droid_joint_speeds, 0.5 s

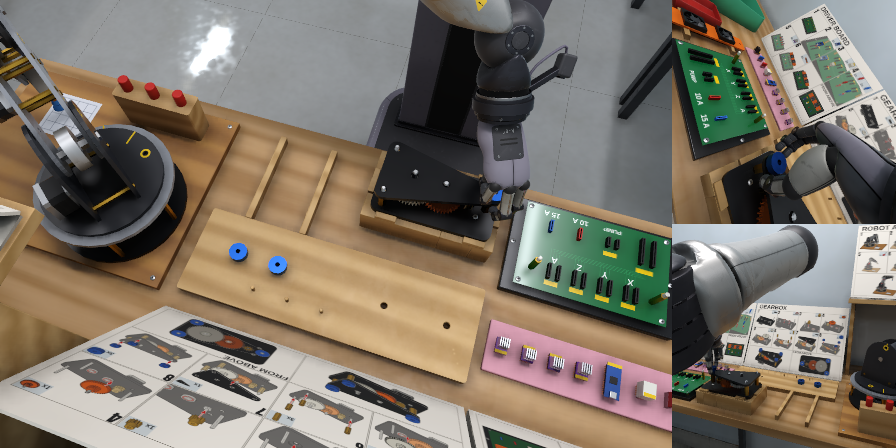R joints 111 18 57 112 -123 -48 88, 462 77 96, -1 -1 -100, 91 41 -1, 34, tips 13 16 105, 20 62 105, 6 63 105, -8 34 55. Torso joints 728. Base. Camera 809 -19 661, -39 -14 -91, -31 95 -2

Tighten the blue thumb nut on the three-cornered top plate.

[0.14, -0.02, -0.25, -0.19, 1.07, 0.73, -1.70, 0.66, 0.000, 0.003, -0.001, 0.000, -0.002, 0.001, 0.000, -0.003, 0.000, 0.000, 0.000, 0.002, 0.000, 0.000, 0.000, 0.000]
